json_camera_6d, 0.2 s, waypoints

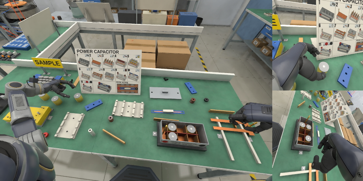R 408 143 452, 0 64 77, -86 -39 33, 13, tips 17 27 106, 17 66 108, 6 44 74, -10 40 66, -22 40 59. L -414 4 719, 69 47 55, -1 76 -65, 62, tips 15 -8 125, 24 -85 126, 7 -85 125, -9 -40 66, -21 -39 60. Base. Head 6 50. Camera 646, 0 -64 -77
{"right": {"position": [0.408, 0.143, 0.452], "rotation": [-0.511, 0.661, -0.549, -0.860, -0.393, 0.327], "gripper": 0.013, "thumb": [0.017, 0.027, 0.106], "index": [0.017, 0.066, 0.108], "middle": [0.006, 0.044, 0.074], "ring": [-0.010, 0.040, 0.066], "little": [-0.022, 0.040, 0.059]}, "left": {"position": [-0.414, 0.004, 0.719], "rotation": [0.720, -0.446, -0.532, -0.005, 0.763, -0.647], "gripper": 0.062, "thumb": [0.015, -0.008, 0.125], "index": [0.024, -0.085, 0.126], "middle": [0.007, -0.085, 0.125], "ring": [-0.009, -0.040, 0.066], "little": [-0.021, -0.039, 0.060]}, "base": [0.000, 0.000, 0.000], "head": [0.110, 0.874]}

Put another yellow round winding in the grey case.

{"right": {"position": [0.408, 0.143, 0.452], "rotation": [-0.516, 0.658, -0.548, -0.856, -0.400, 0.326], "gripper": 0.013, "thumb": [0.018, 0.026, 0.106], "index": [0.018, 0.066, 0.107], "middle": [0.006, 0.044, 0.074], "ring": [-0.010, 0.040, 0.065], "little": [-0.021, 0.040, 0.059]}, "left": {"position": [-0.410, 0.007, 0.722], "rotation": [0.799, -0.372, -0.472, -0.022, 0.767, -0.642], "gripper": 0.063, "thumb": [0.015, -0.008, 0.125], "index": [0.024, -0.085, 0.126], "middle": [0.007, -0.085, 0.125], "ring": [-0.009, -0.040, 0.066], "little": [-0.022, -0.039, 0.059]}, "base": [0.000, 0.000, 0.001], "head": [0.108, 0.870]}
